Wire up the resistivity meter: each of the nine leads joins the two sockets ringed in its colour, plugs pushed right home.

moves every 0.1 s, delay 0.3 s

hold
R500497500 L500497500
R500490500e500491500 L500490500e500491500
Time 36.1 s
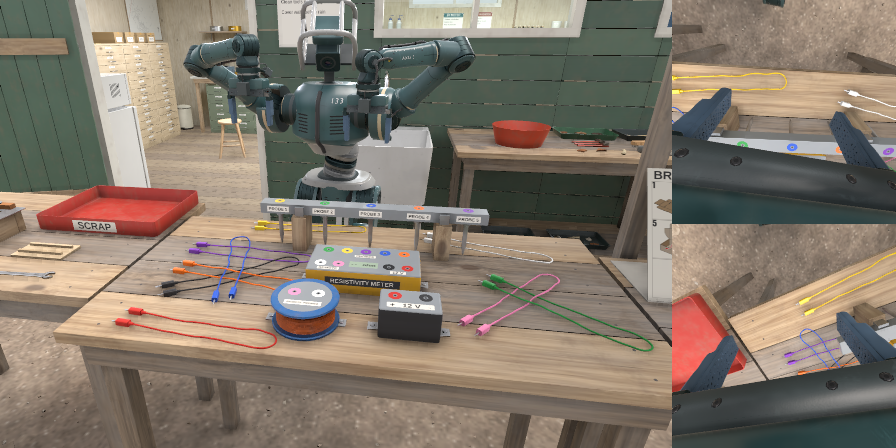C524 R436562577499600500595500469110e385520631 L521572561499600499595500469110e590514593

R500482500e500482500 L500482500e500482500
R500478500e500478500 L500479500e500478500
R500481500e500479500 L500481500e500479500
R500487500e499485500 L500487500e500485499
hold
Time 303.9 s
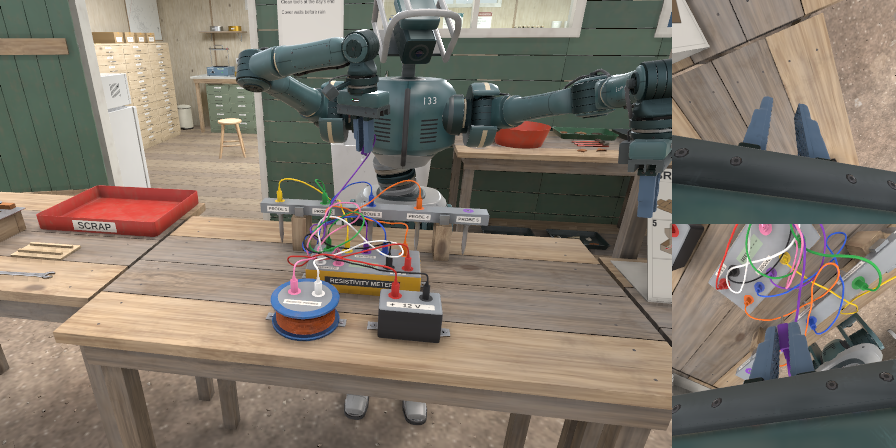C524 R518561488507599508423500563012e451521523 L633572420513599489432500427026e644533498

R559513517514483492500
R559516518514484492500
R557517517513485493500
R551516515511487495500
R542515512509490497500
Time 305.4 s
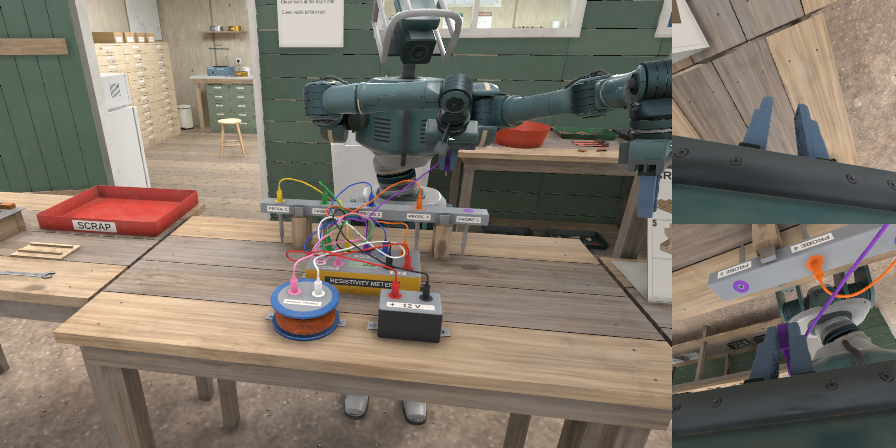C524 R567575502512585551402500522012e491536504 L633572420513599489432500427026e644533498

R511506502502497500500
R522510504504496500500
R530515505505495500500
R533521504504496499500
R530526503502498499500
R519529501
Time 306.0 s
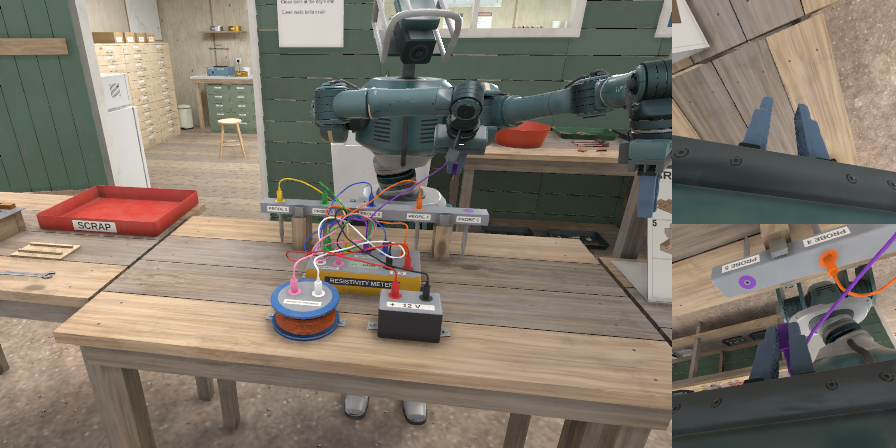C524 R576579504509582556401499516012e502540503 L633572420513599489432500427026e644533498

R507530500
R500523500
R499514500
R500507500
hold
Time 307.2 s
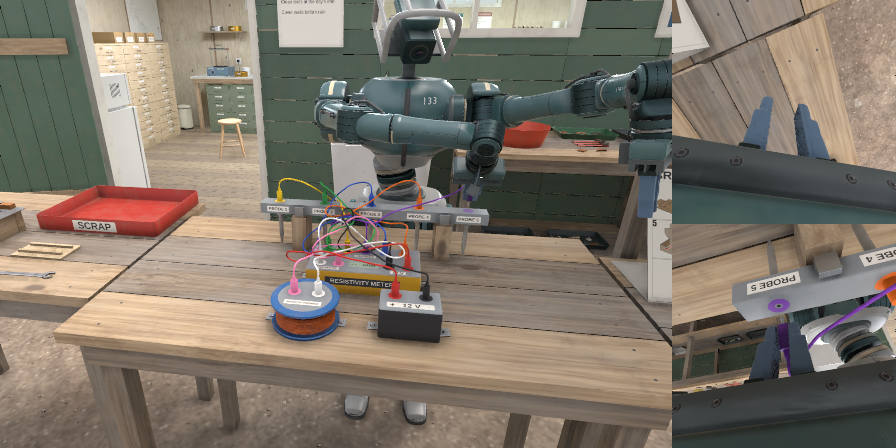C524 R584595505508581558401500514012e510549504 L633572420513599489432500427026e644533498

R501506501
R501506500
R500506499
R500506500
R500505500
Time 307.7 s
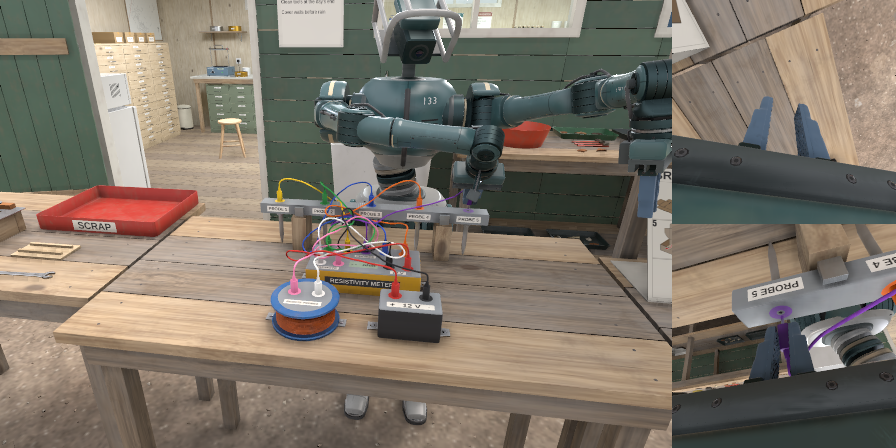C524 R585598505508581558401500514012e511551504 L633572420513599489432500427026e644533498

R500506501
R500508501
R500509501
R500509501
R500511501
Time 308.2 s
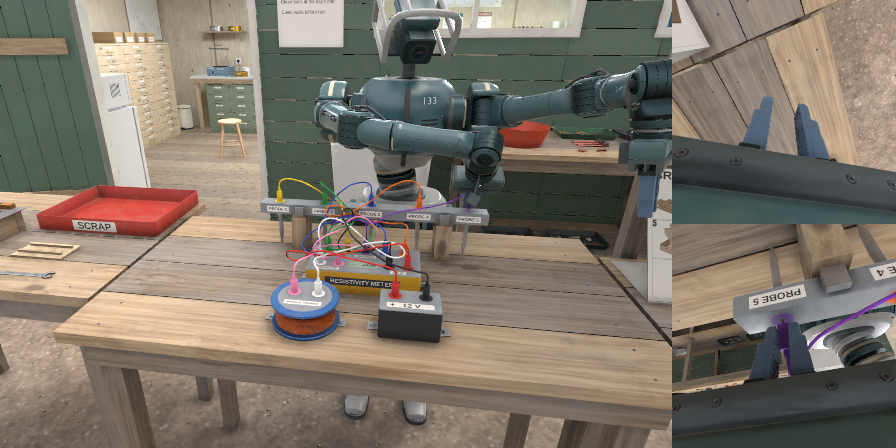C524 R585601505509581558401500514012e511552504 L633572420513599489432500427026e644533498

R500512501
R500514501
R500514501
hold
hold
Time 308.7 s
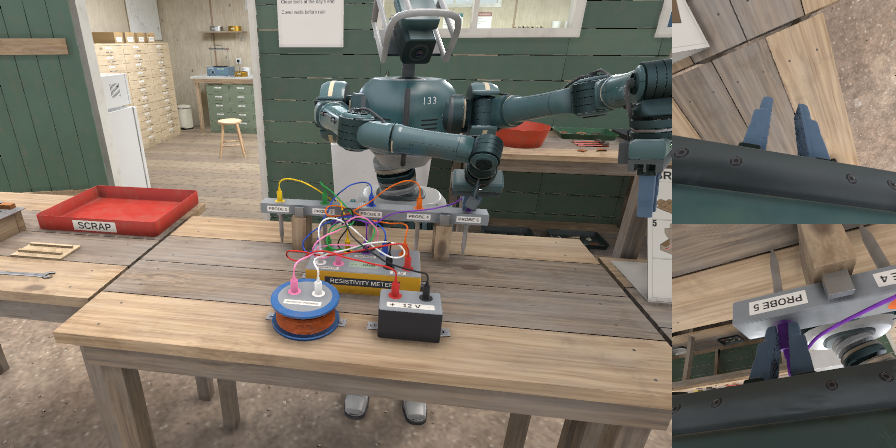C524 R585602505509581559401501514012e511553504 L633572420513599489432500427026e644533498

hold
R500506501
R500500501
R500499501
hold
hold
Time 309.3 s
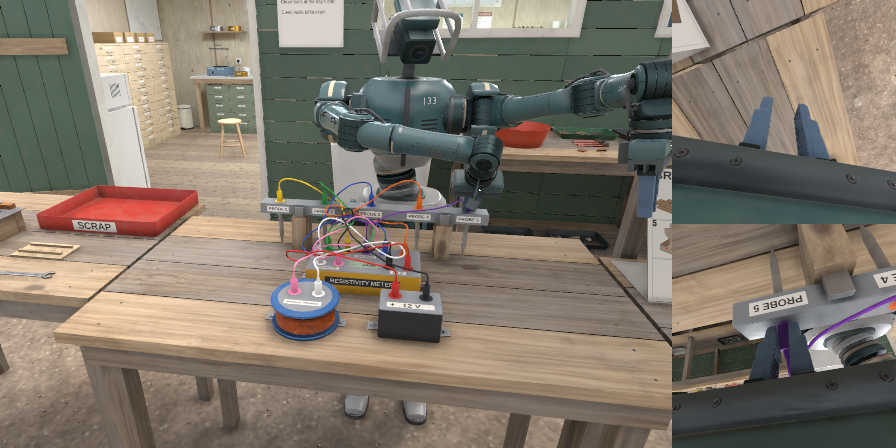C524 R585602505508581558401500514012e511553504 L633572420513599489432500427026e644533498

hold
R500499501500500500514
hold
hold
hold
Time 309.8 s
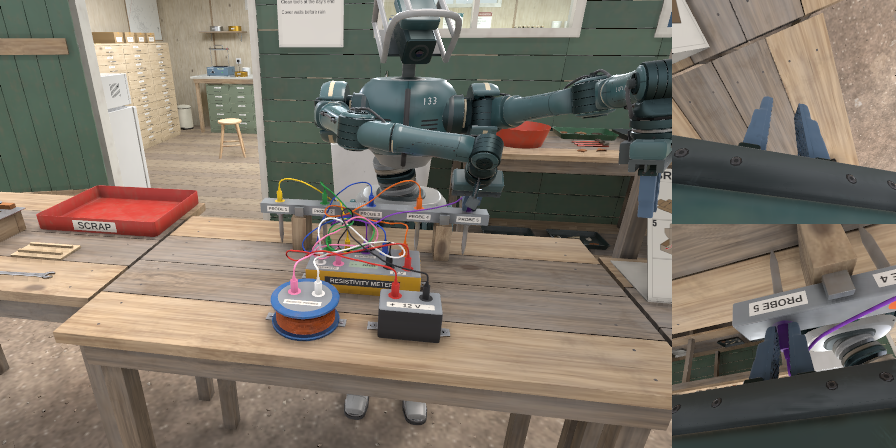C524 R585602505508581557401500514016e511552503 L633572420513599489432500427026e644533498

hold
hold
R500494495 L500500500500500500540
R500486488 L500500500500500500540
R498473479 L500500500500500500540
R495461473 L500500500500500500540
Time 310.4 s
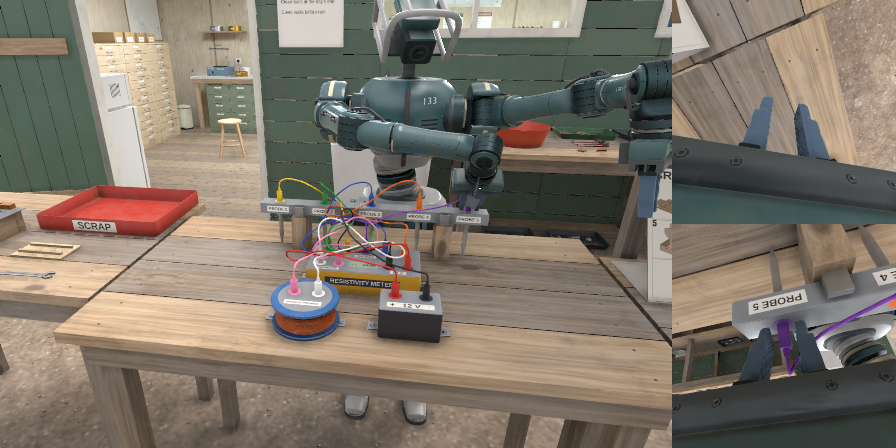C524 R585602505508581557401500514026e511552504 L633572420513599489432500427026e644533498

R488453472 L500500500500500500540
R481450476 L500500500500500500540
R470452484497501501500 L500500500500500500540
R460457490493502502540 L500500500500500500537
R451464496491503502540
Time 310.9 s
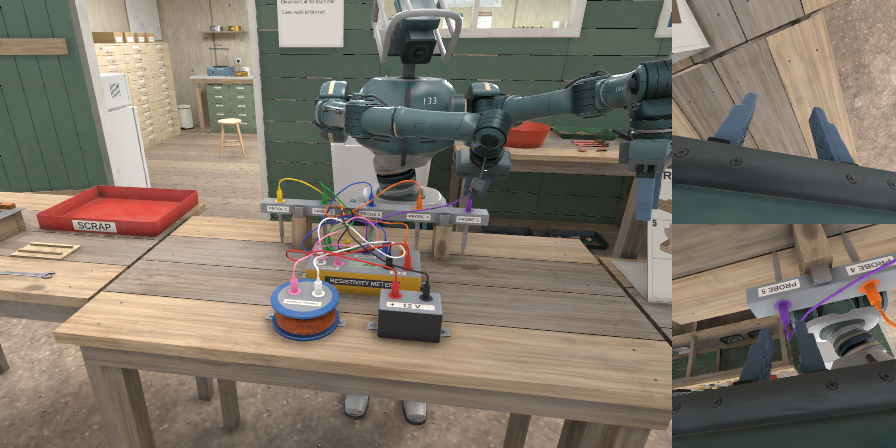C524 R581583493508581557401500514026e515542506 L633572420513599489432500427069e644533498

R446472501489503502540
R442482506488504502540
R440490510487504503540e431480516
R440495511486505504540
R440496512486505504540
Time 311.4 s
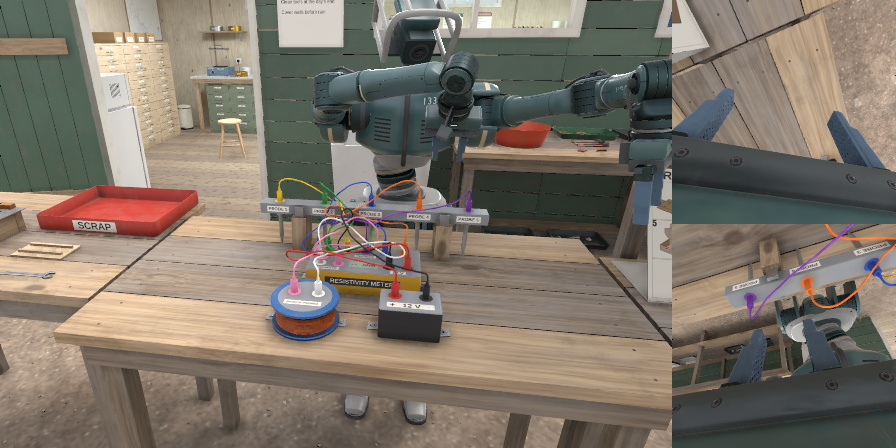C524 R557563490508590544402500519051e486528507 L633572420513599489432500427110e644533498

R439497513485505504537
R439497513485505505500
R439498513486505505500
R440498513486504505500
R440499514487504505500
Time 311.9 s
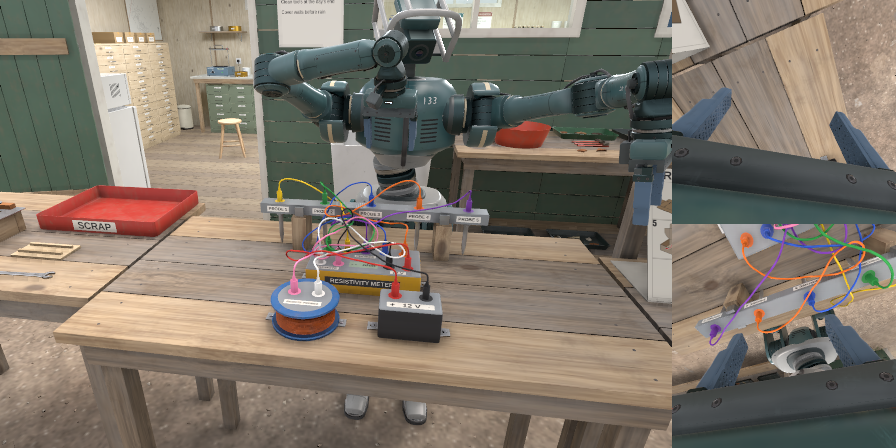C524 R524560496505598517404500528096e452522522 L633572420513599489432500427110e644533498

R440499515488504505500
R439499515490504505500e463515551
R441498515491504504500
R447499515494502503500
R456500514497501503500
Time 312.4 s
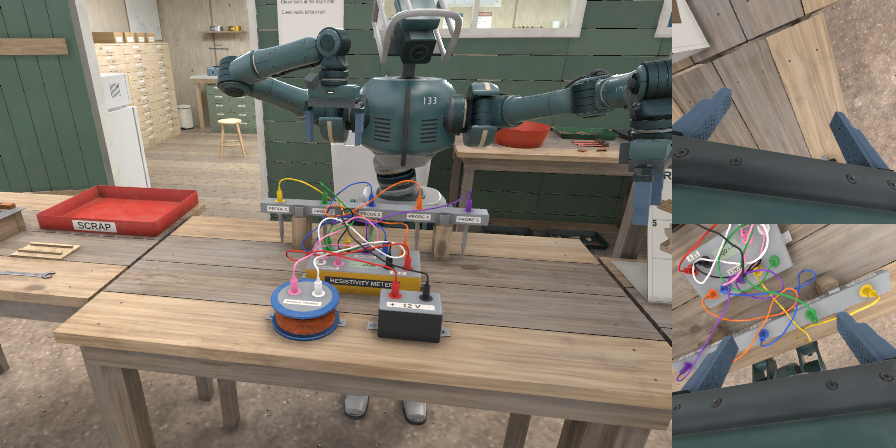C524 R492559503498600492407501536110e428528547 L633572420513599489432500427110e644533498

R469500509
R481500505
R491500502500500500500
hold
hold
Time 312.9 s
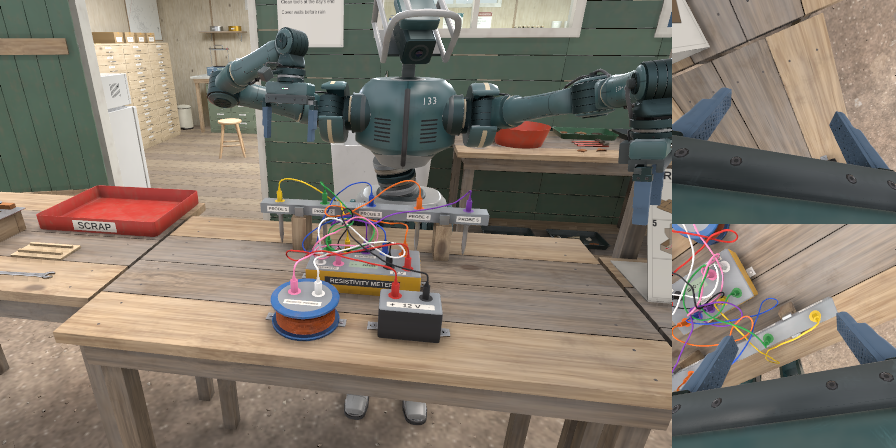C524 R468558510493598484408500539110e420537564 L633571420513599489432500427110e644533498

hold
hold
hold
hold
hold
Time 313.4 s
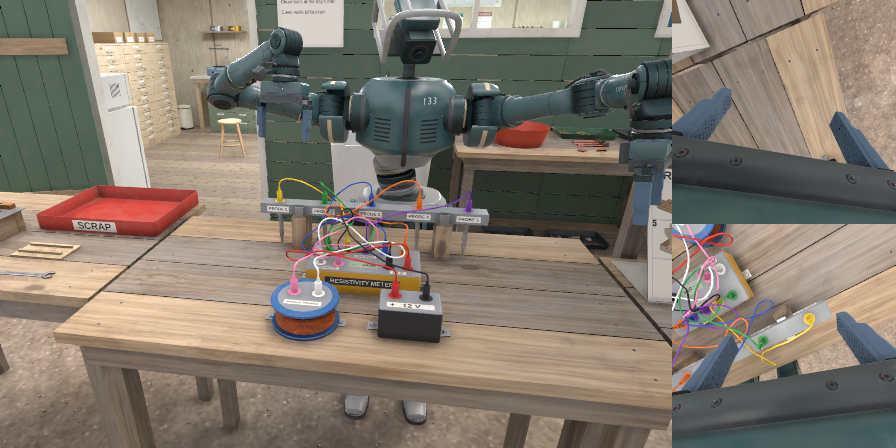C524 R467558510493598484408500539110e420537565 L633572420513599489432500427110e644533498

hold
hold
hold
hold
hold
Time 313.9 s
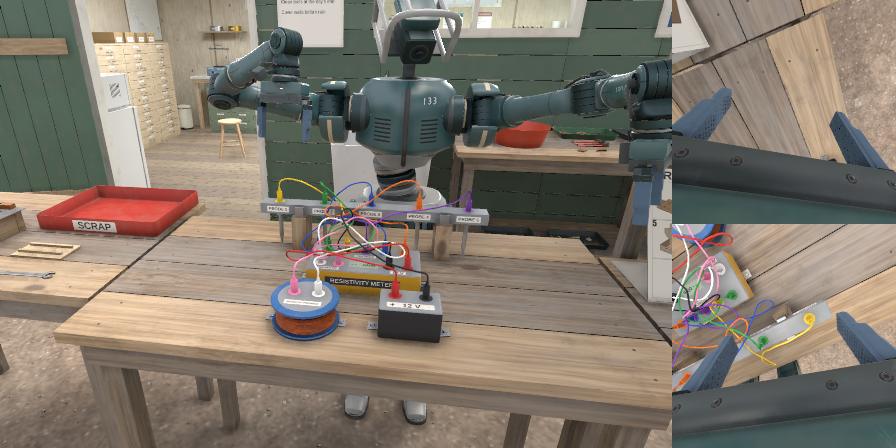C524 R467558510493598484408500539110e420537565 L633572420513599489432500427110e644533498

hold
hold
hold
hold
hold
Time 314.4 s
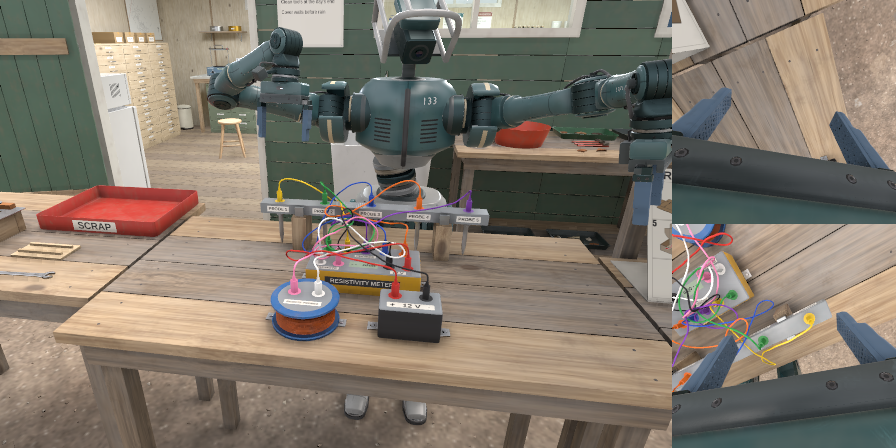C524 R467558510493598484408500539110e420537565 L633572420513599489432500427110e644533498

done
